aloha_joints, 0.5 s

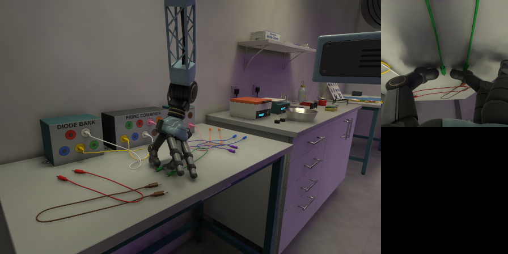R joints -31 64 -24 112 -86 -46 -65, 604 215 13, -2 43 -90, -99 8 6, 23, tips 0 -24 158, 30 124 157, 0 22 160, -30 125 157. Torso joints 709. Camera 68 702 330, 62 -74 -24, -76 -65 2
[-0.538, 1.112, -0.423, 1.962, -1.504, -0.796, -1.128, 0.15, 0.000, -0.024, 0.158, 0.030, 0.124, 0.157, 0.000, 0.022, 0.160, -0.030, 0.125, 0.157, 0.709]

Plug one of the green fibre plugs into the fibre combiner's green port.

[-0.535, 1.124, -0.418, 1.955, -1.495, -0.794, -1.137, 0.15, 0.000, -0.025, 0.158, 0.030, 0.124, 0.158, 0.000, 0.022, 0.160, -0.030, 0.124, 0.158, 0.709]
